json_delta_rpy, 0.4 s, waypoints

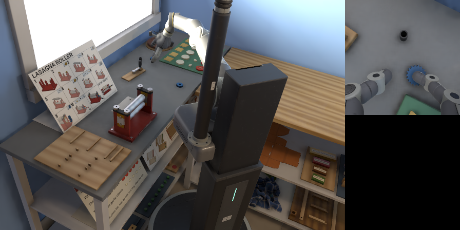R 876 -12 892, 18 36 -92, 90 -43 1, 37, tips 0 -31 176, 30 125 157, 0 29 178, -30 123 158. Base. Camera -829 659 1870, 71 -35 -62, -39 -92 8

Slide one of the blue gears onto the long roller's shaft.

{"arm": {"position": {"x": -20.2, "y": 13.5, "z": -3.4}, "rotation": {"roll": 0.1, "pitch": 0.2, "yaw": 0.0}, "thumb": {"thumb_x": 0.0, "thumb_y": -0.3, "thumb_z": -0.1}, "index": {"index_x": 0.0, "index_y": -0.2, "index_z": 0.1}, "middle": {"middle_x": 0.0, "middle_y": 0.6, "middle_z": 0.4}, "ring": {"ring_x": 0.0, "ring_y": 1.8, "ring_z": -1.9}}, "base": {"forward": 0.2, "left": 0.0, "turn_left": 0.0}}
